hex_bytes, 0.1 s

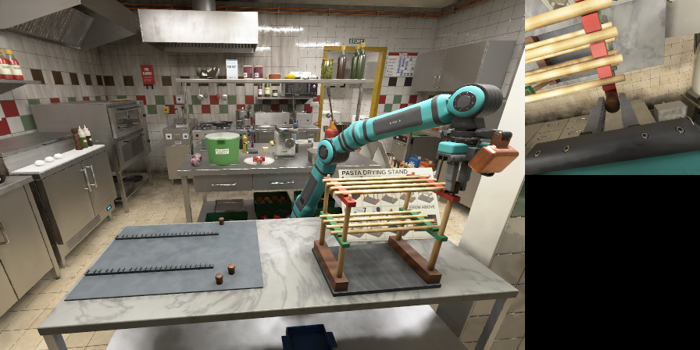R 534 252 605, 0 100 -8, 99 0 10, 24. Base. Camera 589, 0 34 94, 100 0 0

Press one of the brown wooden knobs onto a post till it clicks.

80280082B800800800DE7800800800
